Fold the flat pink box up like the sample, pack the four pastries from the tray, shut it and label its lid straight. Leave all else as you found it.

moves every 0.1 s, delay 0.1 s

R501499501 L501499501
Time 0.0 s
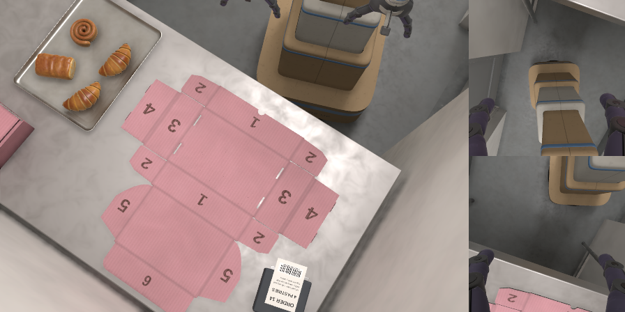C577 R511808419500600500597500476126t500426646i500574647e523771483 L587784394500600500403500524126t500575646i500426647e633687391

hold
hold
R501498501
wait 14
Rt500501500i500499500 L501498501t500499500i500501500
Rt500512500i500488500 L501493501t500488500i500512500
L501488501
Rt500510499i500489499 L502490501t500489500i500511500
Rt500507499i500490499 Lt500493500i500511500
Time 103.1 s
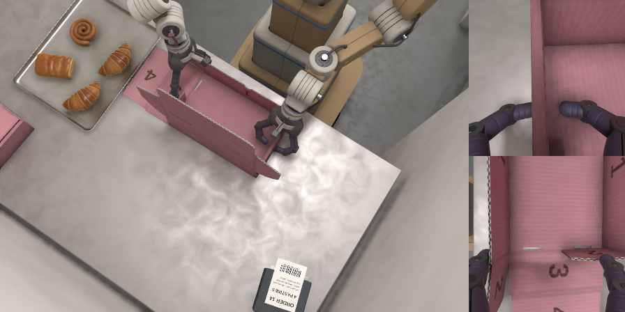C577 R471822374514596475444487418126t500426646i500575647e443744440 L525837330471585456416499554021t500521630i500483630e596779395

L503505499i500505500
Rt500499500 L501506500499499498500t500496500i500505500
L501508500t500502500i500505500
L501510500t500501500i500501500
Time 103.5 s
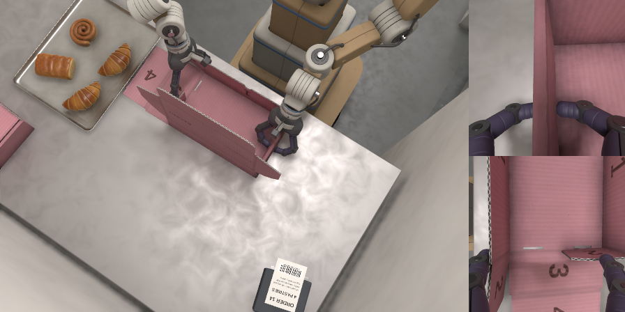C577 R471822374514596475444487418126t500425646i500575646e443744440 L526838330474584453414502552013t500517630i500487631e594778394

Rt500501500i500482505 L501512500t500499499i500504498e500500498
Rt500501500 L501513500t500495498i500506496
L502514500
Ri500481505 Lt500495498i500508496
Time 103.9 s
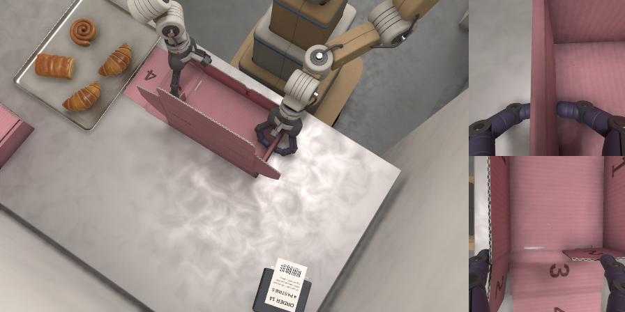C577 R471822375514596476444487418126t500425646i500575646e444744440 L525839330474585454415502552012t500517629i500488630e594778393

Li500508497
hold
Ri500481505
Ri500480506
hold
Lt500495498i500509496
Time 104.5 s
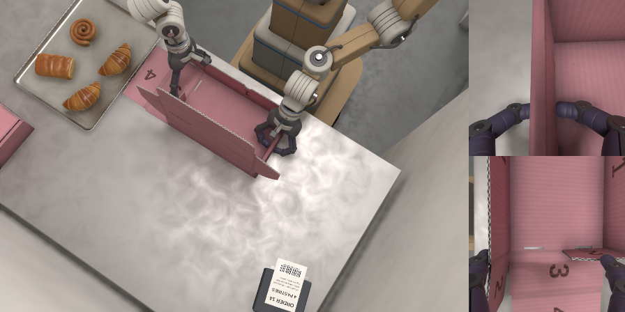C577 R471822375514596476444487418126t500425646i500575646e444744440 L525839330474585454415502552012t500517629i500488630e594778393

L502508500t500493497i500512494
L502503500
Ri500479506 L501501500t500492496i500513493
L501500500
Ri500480506 L501499500
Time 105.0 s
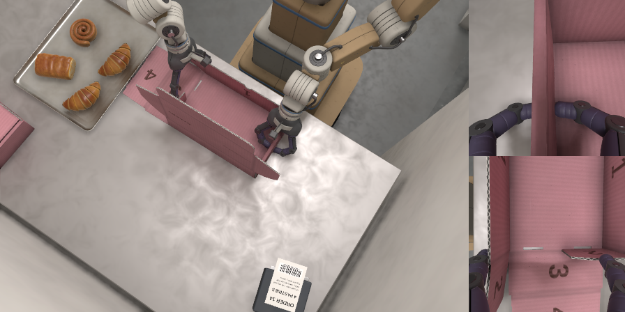C577 R471822374514596475444487418126t500425646i500574646e443744440 L525839329475585454414503552009t500514629i500489630e594778393

Li500513493
L500500501t500494497i500513493
hold
Ri500480506 L500503501i500513492
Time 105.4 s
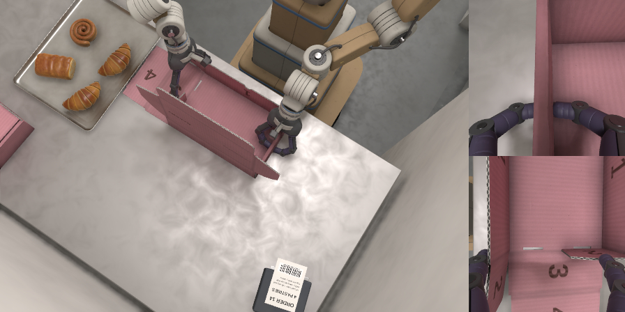C577 R471822374514596475444487418126t500425646i500574646e443744440 L526839329475585453414503551006t500513629i500490631e594778393

L500506501
L500509501
Rt500501501 L500511501
Rt500501500 L500513501
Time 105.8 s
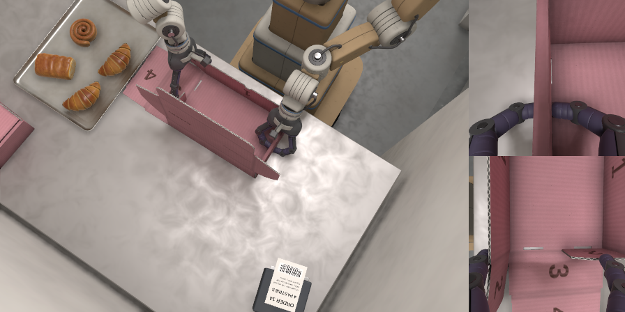C577 R471822374514596476444487418126t500425646i500574646e444744440 L525839329475585453414503551004t500511628i500490631e593777393

L500514501i500513493
Lt500496498
hold
hold
Rt500499500 L501507501t500495497i500515491
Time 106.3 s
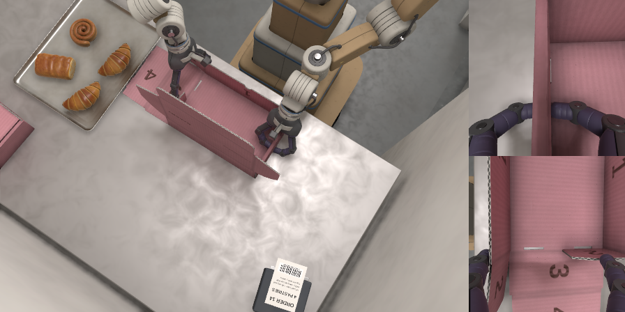C577 R471822374514596476444487418126t500426646i500575646e444744440 L525839329475585454414503551004t500511628i500490631e593777393

Ri500478507 L501502501497500501500
L500499500496499500500
L500497501496499499500
L500499501
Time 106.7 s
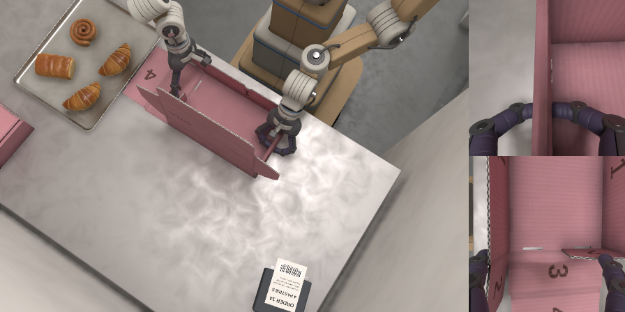C577 R471822374514596475444487418126t500424646i500573647e443744440 L526839329477585452414505550004t500512629i500491631e593778393

Rt500501501 L499502501
Rt500502501i500480505 L499505501
Ri500481505 L499508501
L500510501
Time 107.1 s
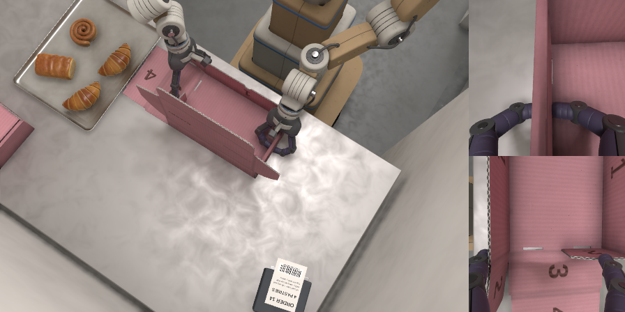C577 R471822374514596475444487418126t500425646i500574647e443744440 L526839329477585452414505550004t500511628i500491631e593777393

L500512501
Ri500480505 L500513501
L500514501
L500514501498500501500
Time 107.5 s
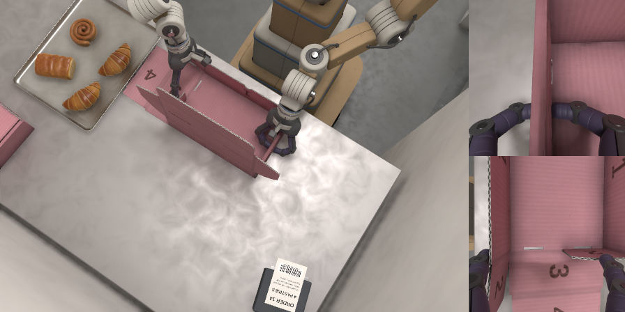C577 R471822375514596476444487418126t500426646i500574646e444744440 L525839329477585452414505550004t500511628i500490630e592777393

hold
hold
Ri500479506 L500508501497500500500
L500502501
L500499501496499499500
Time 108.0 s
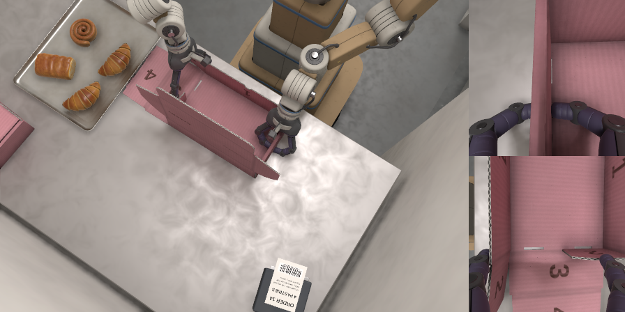C577 R471822374514596476444487418126t500426646i500574646e443744440 L526839329478585453414505550004t500511628i500490630e592777393

Rt500501500 L500498501495498498500e499499497
Rt500501500 L499500501
L499502501
Ri500480505 L500505501
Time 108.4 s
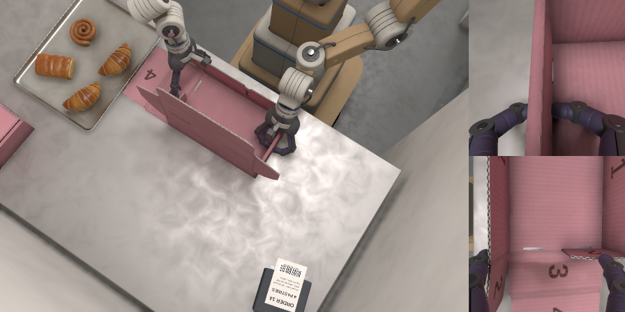C577 R471822374514596475444487418126t500426646i500573647e443744440 L526839329480584449413509549004t500511628i500490631e592777392

L500508501
L500510501500500501500
L501511501
L501512501
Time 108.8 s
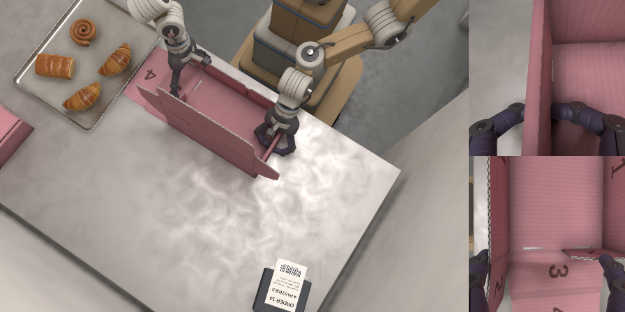C577 R471822374514596476444487418126t500426646i500574646e444744440 L525839329480584449413508548005t500510627i500489630e591777392

L502513501
Ri500480506
L502512501
hold
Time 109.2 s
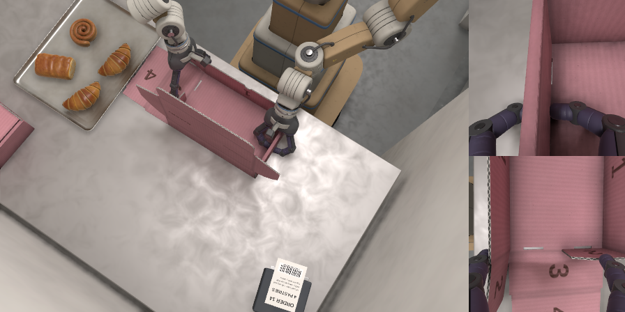C577 R471822374514596476444487418126t500425646i500574646e444744440 L525840329481584449413509548005t500510627i500489629e590776392

Rt500499500
hold
hold
Lt500497500i500514495
Lt500498500i500512495
Rt500501500i500479506 Lt500499500i500511496
Li500511497
Lt500500501i500510497
hold
Li500509497
L502511501499502502500
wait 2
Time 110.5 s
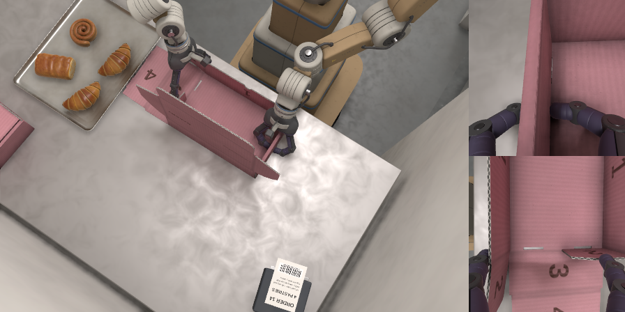C577 R471822374514596476444487418126t500426646i500574647e444744440 L525840329481584450413509548006t500510628i500488630e590776392

Li500507498
Li500503500
Lt500501500i500499500
Lt500504500i500498500
Lt500506500i500497499
Lt500509503i500496500
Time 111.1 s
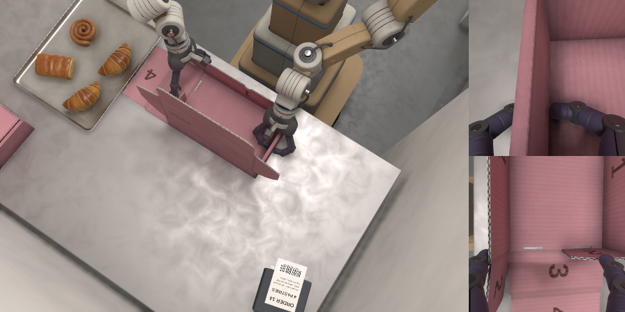C577 R471822374514596475444487418126t500426646i500574647e443744440 L524841329481584450413509548010t500511626i500484630e590776392

Lt500510504i500496500
Lt500511505
Lt500511506i500499500
Lt500511506
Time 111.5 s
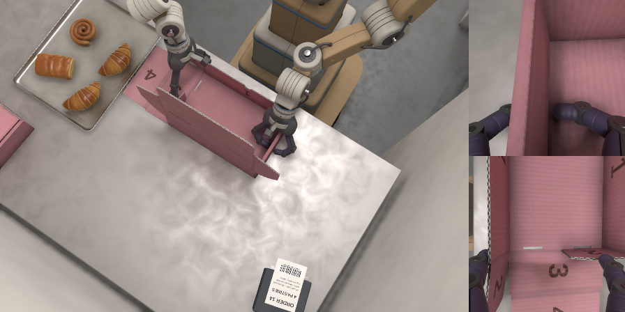C577 R471822374514596475444487418126t500425646i500574647e443744440 L524841329481584449413509548019t500516626i500480630e590776392

L505506500t500511507
Ri500480506 L505501500t500511507
L505496500500502502500t500511508
Rt500500501 L504491500501502503500
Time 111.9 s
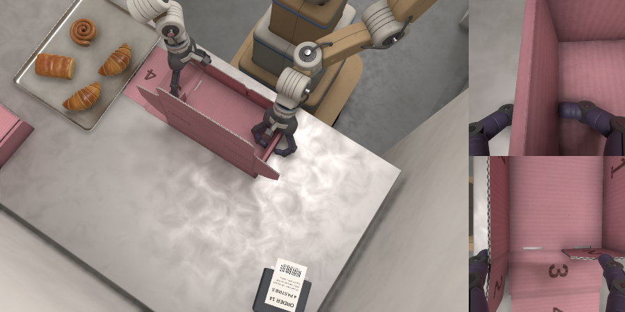C577 R471822374514596475444487418126t500425646i500573647e443744440 L525840329480584449413509548026t500523631i500480630e591777392

Ri500481505 L503489500501503504500
L502491500t500500501
Ri500482505 L501496500t500497499
Lt500495498
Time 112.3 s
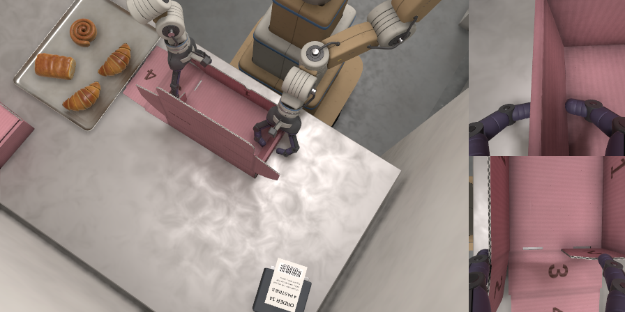C577 R471822374514596475444487418126t500424646i500573647e443744440 L525837329477584451414506551031t500528635i500480630e594778393

Rt500502500 Lt500494497
Lt500493497
Lt500494497
Rt500501500 Lt500494497
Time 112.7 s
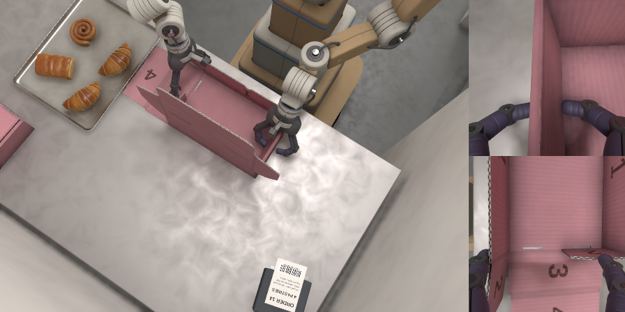C577 R471822374514596475444487418126t500426646i500573647e443744440 L525837329476584451414506551025t500522632i500480630e594778393

Ri500483505
Lt500496498
hold
Lt500497498
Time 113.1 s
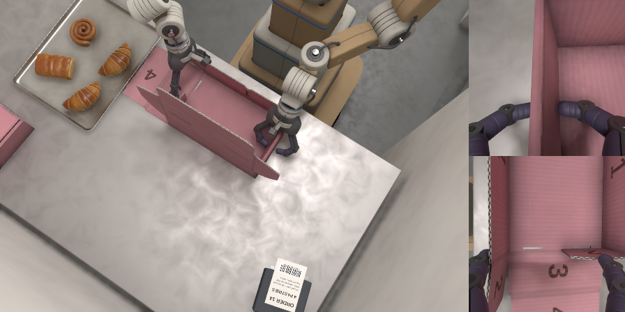C577 R471822374514596475444487418126t500426646i500573647e443744440 L525837329476584451414506551022t500519630i500480630e594778393

hold
hold
R501505504i500484504
R501503504t500499500 Lt500499499
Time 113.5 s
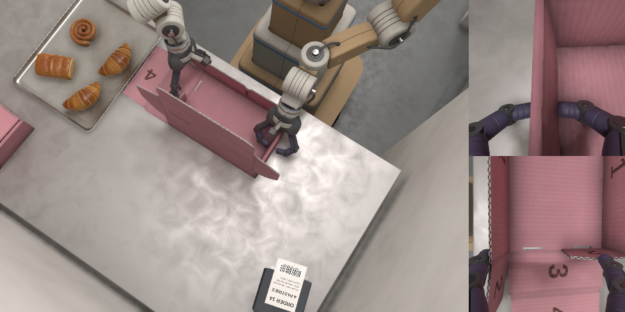C577 R471822374514596475444487418126t500426646i500573647e443744440 L525837329476584451414506551021t500518629i500480630e594778393

hold
Lt500499500
Ri500485505
Lt500500501
hold
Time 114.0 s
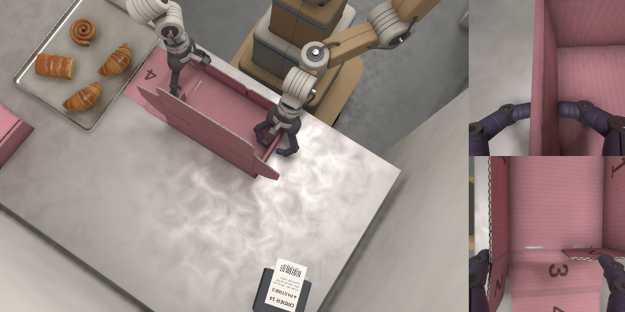C577 R471822374514596476444488418126t500425646i500574647e443743440 L525837329476584451414506551021t500519630i500480630e594778393

R502503503
R502502503
hold
Lt500500499
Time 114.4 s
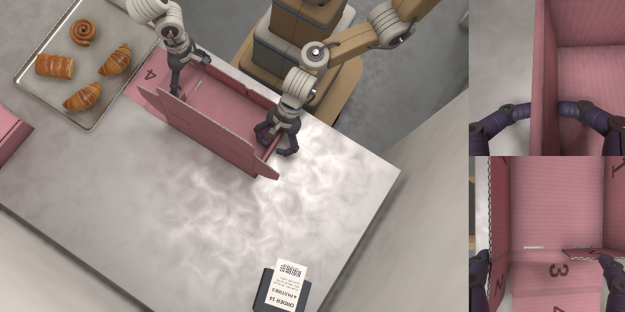C577 R471822374514596477444489418126t500425646i500573647e443743440 L525837329476584451414506551022t500519630i500480630e594778393

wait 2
Ri500485504
R502502503
R501501503 Lt500500501
R501500502i500486504
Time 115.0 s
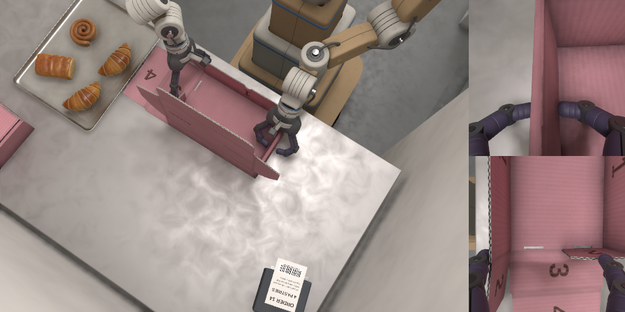C577 R471822374515596477444489418126t500425646i500572647e443743439 L525837329476584451414506551022t500519630i500480630e594778393

hold
Ri500488504
Rt500501500
Ri500489504
R501501502
R501499501 Lt500500499
R500498500i500490503
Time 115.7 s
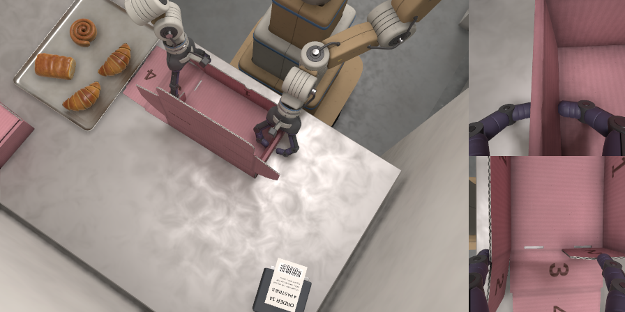C577 R471821374515596478444490418126t500425646i500572648e444743439 L525837329476584451414506551023t500520630i500480630e594778393

Ri500491503
Rt500501501i500493502
R502500502i500495502 Lt500499500
hold
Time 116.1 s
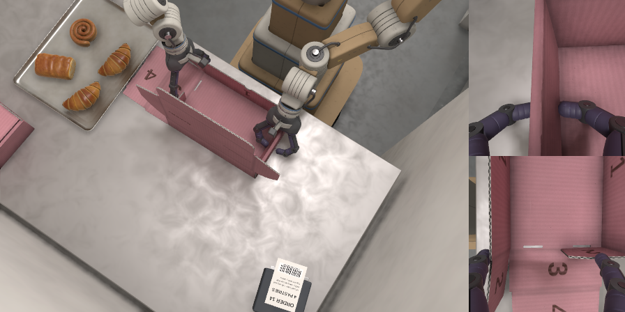C577 R471821374515596478444491418126t500425646i500570648e444742438 L525837329476584451414506551023t500520630i500480630e594778393

Ri500496501
R502499501499500500500i500497501
R502498502498500501500 Lt500499500
Rt500501500i500499500
Ri500499500
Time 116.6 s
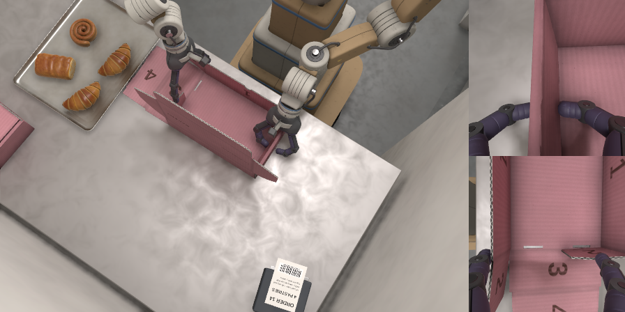C577 R471821374514596476444488418126t500426646i500571648e443743440 L525837329476584451414506551023t500520630i500480630e594778393

Ri500500499
Rt500499500 Lt500499500
Ri500499500
Ri500499501
